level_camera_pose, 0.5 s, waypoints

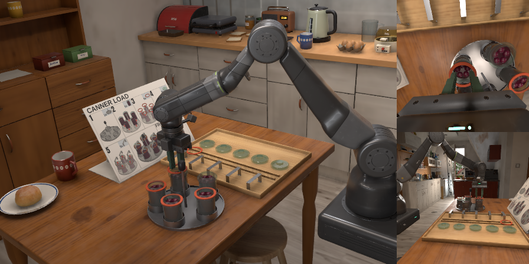R -122 668 1253, 1 100 0, 76 -1 -65, 31. Base. Camera 1536, -3 40 92, 100 8 0
R470667563501600500576499435031 B500500500

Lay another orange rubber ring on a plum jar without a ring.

R470668564500600500576500435035
